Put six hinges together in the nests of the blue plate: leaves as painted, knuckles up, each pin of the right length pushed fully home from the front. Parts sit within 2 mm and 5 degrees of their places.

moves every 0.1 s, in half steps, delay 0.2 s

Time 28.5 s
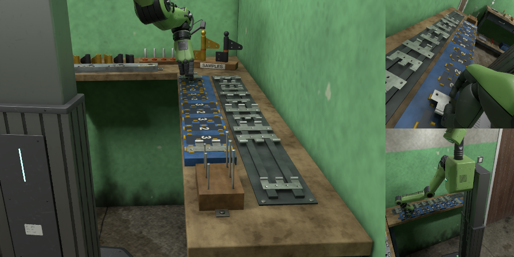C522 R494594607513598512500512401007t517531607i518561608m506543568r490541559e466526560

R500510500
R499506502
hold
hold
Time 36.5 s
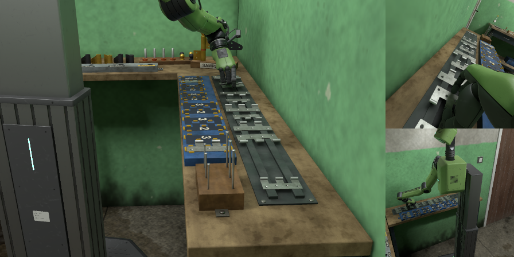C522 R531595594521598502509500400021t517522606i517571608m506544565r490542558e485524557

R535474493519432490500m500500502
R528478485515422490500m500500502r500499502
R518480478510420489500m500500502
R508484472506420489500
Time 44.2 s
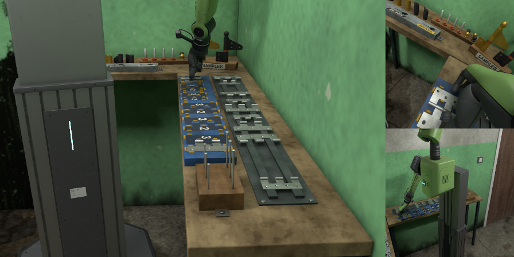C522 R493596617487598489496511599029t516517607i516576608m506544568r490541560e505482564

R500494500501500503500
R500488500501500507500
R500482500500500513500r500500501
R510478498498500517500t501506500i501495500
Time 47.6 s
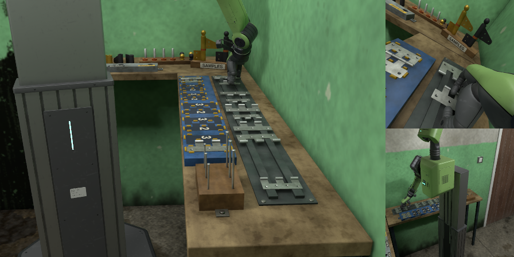C522 R529600608491600500500500600016t518526607i517569608m506544574r490540566e500492567

Rt500504500i500496500
Rt500505500i501495500
hold
Ri501495500
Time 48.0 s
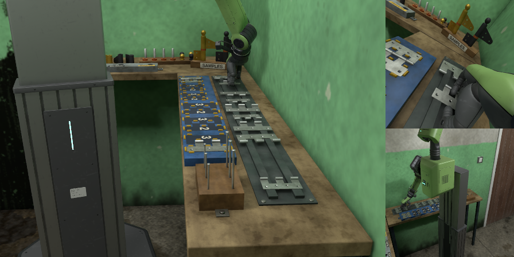C522 R529600608492600500500500600012t518528607i517566608m506544574r490540566e500492567

Ri500495500
Rt500501500i500495500
Rt500498499i500500499
Rt500501498i500498498m500500498r500501498
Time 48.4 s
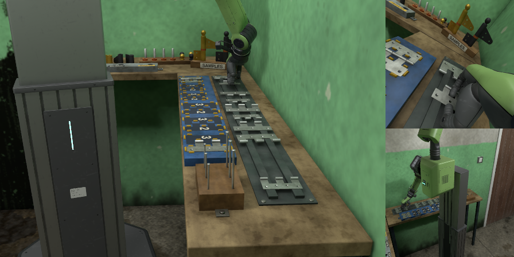C522 R529600608492600500500500600008t518530607i518561608m506544574r490540566e500492567

Rt500503498m500500497r500500497
Ri500496499m500500497
Rm500500497r500500497
Ri501496499m500500497r500500497
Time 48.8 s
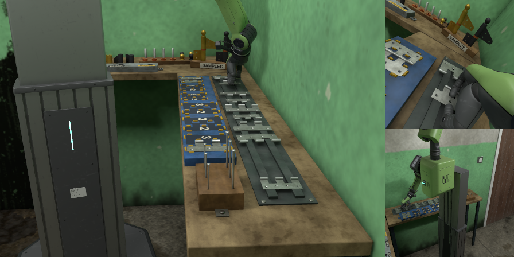C522 R529600608492600500500500600007t518531606i518562607m506544572r490540564e500492567

Rm500500497
Ri501496498m500500497r500500497
hold
R499500502m500500497r500501498
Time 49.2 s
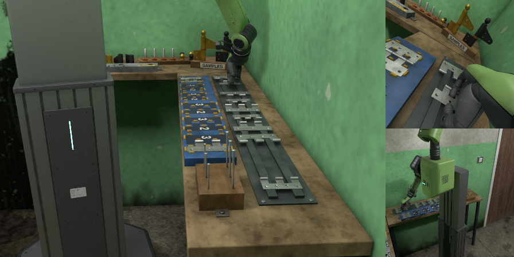C522 R529600608492600500500500600007t518531607i518562608m507544567r490540559e500492567

hold
hold
Rm500501499r500501499
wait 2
R500494500499500502500
R500488500500500504500
R500482500501500507500
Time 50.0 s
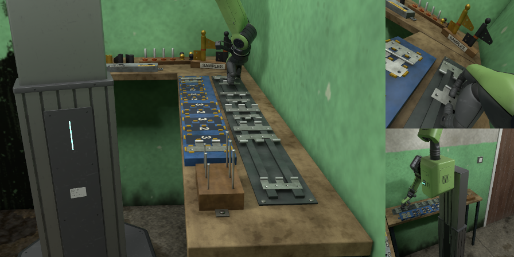C522 R529600608492600500500500600008t518531607i518562608m507545565r490542558e500492567

R497478501501498512500
R478476504502494514500
R455478508502488517500
R424478517504480518500
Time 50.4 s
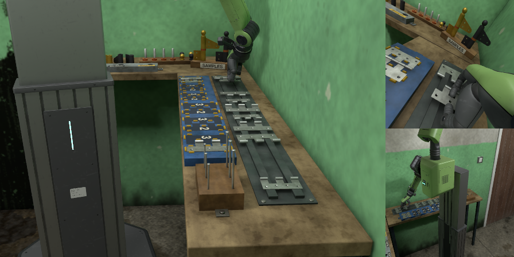C522 R528596608485599500499500600007t518531606i518562608m507545565r490542558e502489568

R398474519502472517500
R389464519499466515500
R391458518498464512500
R398478514504476509500
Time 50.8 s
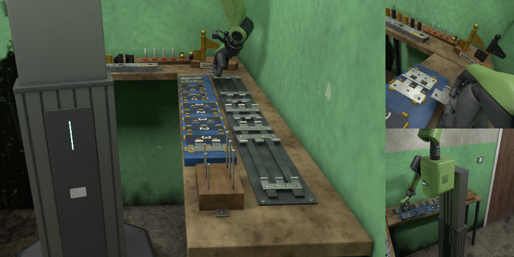C522 R510590612473596498482497598007t518531606i518562608m507545565r490542558e507481567

R406500507510490507500
R424502503511496506500
R444498503507494504500
R471496503504496502500
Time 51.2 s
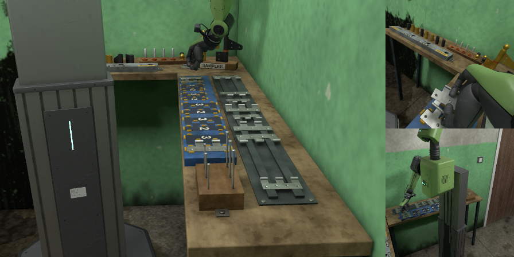C522 R487587614467594498467491594007t518531606i518562608m507545565r490542558e507479565

hold
hold
R500500500
B499500498
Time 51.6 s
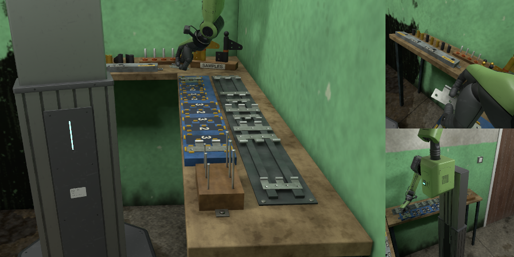C522 R483587615466594499466489593007t518531606i518562608m507545565r490542558e506479564

B493500490
B483500474
R503500495 B472501456
B464502443
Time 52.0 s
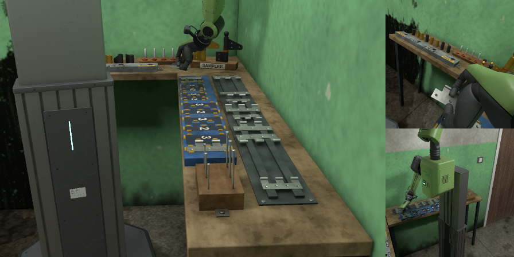C522 R484587612466594499468490594007t518531606i518562608m507545565r490542558e508479558

R504500488 B459502437
B458502437
B462502442
B470502454
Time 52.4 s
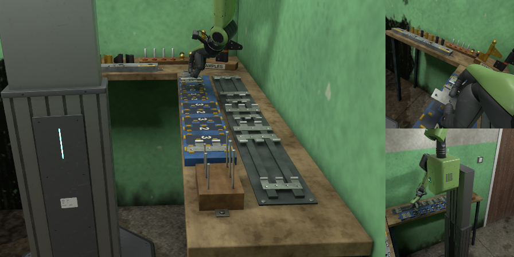C522 R497587579467594505484489598007t518531606i518562608m507545565r490542558e510479520

B480501470
R498500508
R499500511
hold
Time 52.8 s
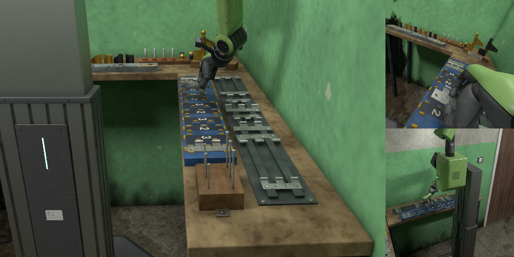C522 R501587554468594510497489599007t518531606i518562608m507545565r490542558e508479500

hold
hold
hold
R494506495502500496500
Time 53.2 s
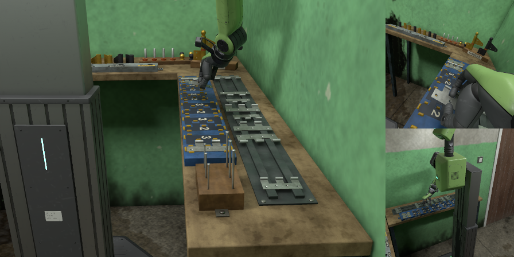C522 R501587557468594509496489599007t518531606i518562608m507545565r490542558e508479501

R488516496503500490500
R479524496503500486500
R476528494502498483500
R481526493502498483500
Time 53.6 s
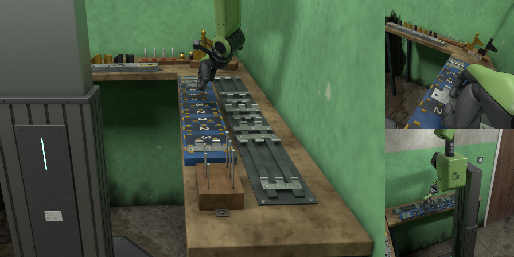C522 R500589556472595510496488599007t518531606i518562608m507545565r490542558e504482498

R490522497502500488500
R497516501500500491500
R499514502499500493500
R500510500501500494500
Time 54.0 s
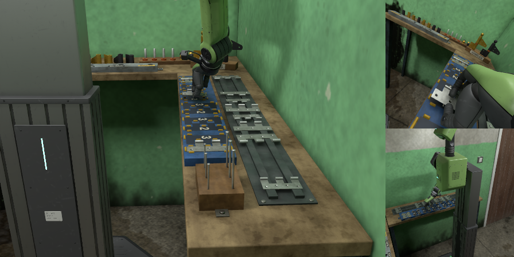C522 R497594555483598512494487599007t518531606i518562608m507545565r490542558e499486495

R498506499
R498502499501500498500
hold
hold
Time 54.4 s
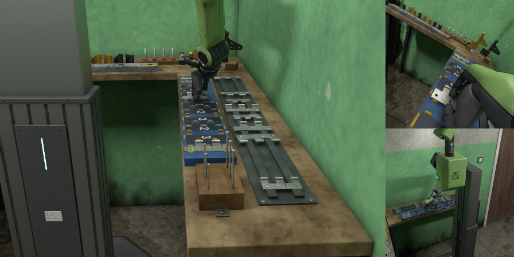C522 R497596555486598512493487599007t518531606i518562608m507545565r490542558e498488495

hold
hold
R499500502
R498500504
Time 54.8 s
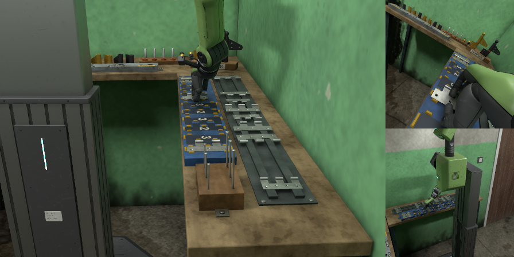C522 R497596555486598512493487599007t518531606i518562608m507545565r490542558e498488495

hold
hold
hold
R500500500t499501499i500498499
Rt500499500i500499500
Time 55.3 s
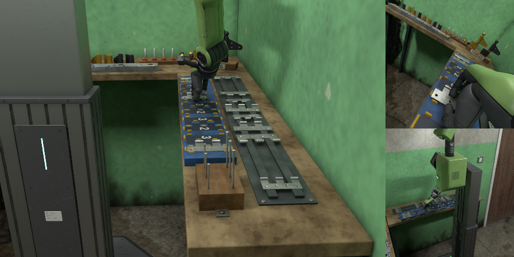C522 R497596555487598512493487599007t518531606i518562608m507545565r490542558e498488495

Rt500498500i500502500
Rt500497500i500503500
Rt500496500i500505500
Rm500499502r500499502
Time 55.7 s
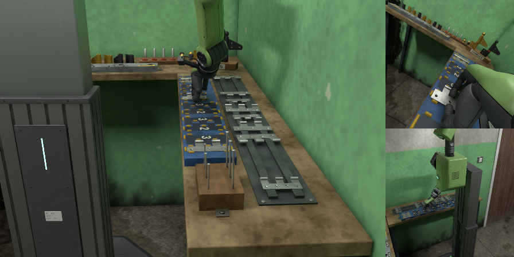C522 R497596555487598512494487599010t518529606i518563608m507545565r490542558e498488495

Rm500499505r500499505
Ri499501500m500499507r500499506
R500498500i499501500m500500506r500499505
R500494500499500502500m500500505r500500503
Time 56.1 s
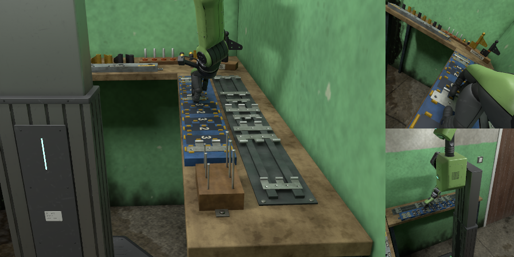C522 R497596555487598512493487599014t518526606i518567608m507544569r490541562e498488495

R500488500499500506500r500500502
R500482500499500511500
R508478493498500512500t499496500i500505500
R525476482494500515500
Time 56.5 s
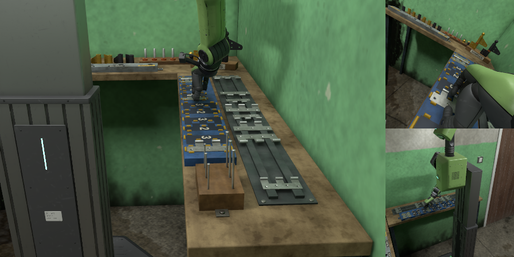C522 R497594555482598512494487599014t518526606i517567608m507544574r490540566e500486496

R552480462489500512500
R574488441484502505500
R584492431481506501500
R580494433482512500500
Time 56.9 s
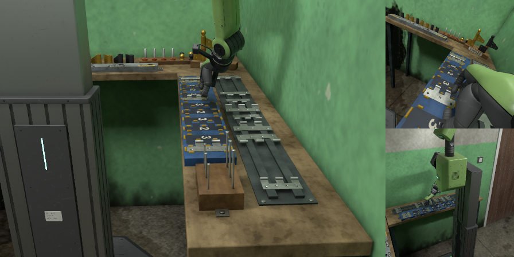C522 R507590547475597504496495600021t517522606i517572608m507544574r490540566e507479499

R567494445485512499500
R550494461488510498500
R532496478492506498500
R514500491496502498500
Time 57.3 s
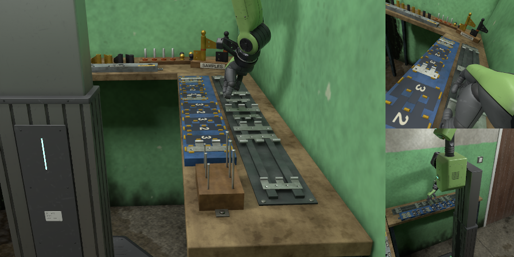C522 R522589534475597495504506600021t517522606i517572608m507544574r490540566e510475501

hold
hold
hold
hold
hold
